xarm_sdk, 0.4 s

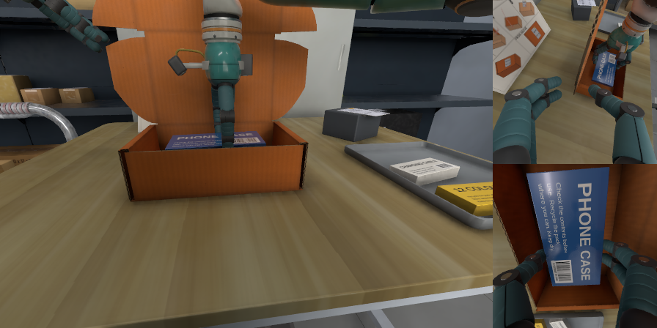R 571 -14 72, 1 0 -100, 100 4 1, 80, tips 0 -50 146, 12 46 147, -12 47 146. L 648 206 236, 20 -70 -68, -94 -32 5, 40, tips 0 29 146, 12 -28 146, -12 -28 146. Base. Head -6 22. Camera 182 -10 177, 92 -10 -37, -10 -99 0
right.set_servo_cartesian([571.1, -14.3, 71.8, 179.7, 0.2, 92.2])
right.set_gripper_position(538)
right.move_thumb(0.0, -50.4, 145.6)
right.move_index(11.5, 46.4, 146.9)
right.move_middle(-11.5, 46.6, 146.5)
left.set_servo_cartesian([648.5, 205.7, 235.7, 175.4, -46.7, -67.7])
left.set_gripper_position(270)
left.move_thumb(0.0, 29.3, 145.6)
left.move_index(11.5, -27.8, 146.1)
left.move_middle(-11.5, -27.7, 146.3)
base.move(0.0, 0.0, 0.0)
head.move(-5.9, 21.9)

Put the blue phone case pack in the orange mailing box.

right.set_servo_cartesian([571.0, -14.3, 21.9, 179.7, 0.2, 92.3])
right.set_gripper_position(437)
right.move_thumb(0.0, -39.5, 145.4)
right.move_index(11.5, 37.7, 146.7)
right.move_middle(-11.5, 37.6, 146.3)
left.set_servo_cartesian([648.3, 206.1, 235.6, 175.4, -46.7, -67.7])
left.move_index(11.5, -28.6, 146.2)
left.move_middle(-11.5, -28.6, 146.5)
base.move(-0.1, 0.1, 0.0)
